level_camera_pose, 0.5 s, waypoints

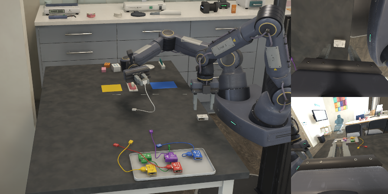R -1 631 1577, 34 0 -94, -94 11 -34, 18. L 253 738 1563, 1 100 0, 100 -1 8, 58. Camera 1616, 0 41 91, 100 -1 0
R500658644534500406406511466018 L563684641501600500600499508058

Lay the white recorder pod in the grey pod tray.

R500658644534500406406511466000 L563696640500600500600500508055
